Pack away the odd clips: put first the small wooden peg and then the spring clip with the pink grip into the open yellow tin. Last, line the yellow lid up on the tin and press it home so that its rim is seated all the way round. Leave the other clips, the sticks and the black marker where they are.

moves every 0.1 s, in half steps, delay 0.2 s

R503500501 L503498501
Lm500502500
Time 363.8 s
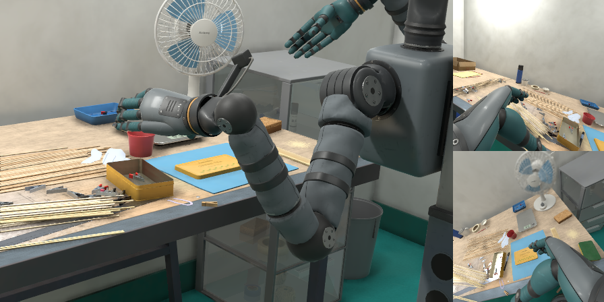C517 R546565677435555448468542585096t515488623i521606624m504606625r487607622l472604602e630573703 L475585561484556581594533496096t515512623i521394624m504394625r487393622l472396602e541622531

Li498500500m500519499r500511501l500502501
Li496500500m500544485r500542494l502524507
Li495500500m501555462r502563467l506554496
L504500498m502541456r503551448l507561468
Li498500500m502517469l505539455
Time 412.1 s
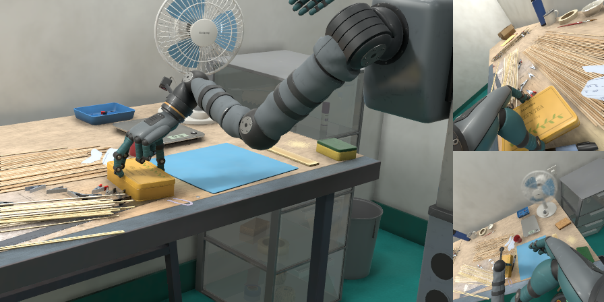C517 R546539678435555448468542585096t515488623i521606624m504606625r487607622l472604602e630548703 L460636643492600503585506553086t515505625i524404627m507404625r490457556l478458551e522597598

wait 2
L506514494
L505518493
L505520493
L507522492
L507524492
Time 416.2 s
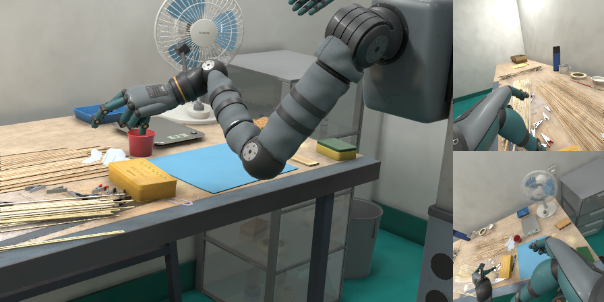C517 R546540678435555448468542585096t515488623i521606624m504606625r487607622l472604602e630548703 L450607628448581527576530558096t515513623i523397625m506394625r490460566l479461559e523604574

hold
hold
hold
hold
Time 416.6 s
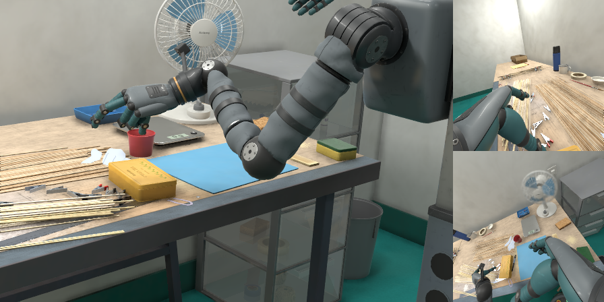C517 R546540678435555448468542585096t515488623i521606624m504606625r487607622l472604602e630548703 L450607628448581527576530558096t515513623i523397625m506394625r490460566l479461559e523604574

hold
hold
hold
hold
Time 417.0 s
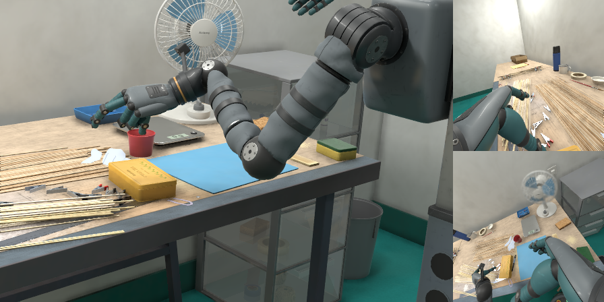C517 R546540678435555448468542585096t515488623i521606624m504606625r487607622l472604602e630548703 L450607628448581527576530558096t515513623i523397625m506394625r490460566l479461559e523604574

done
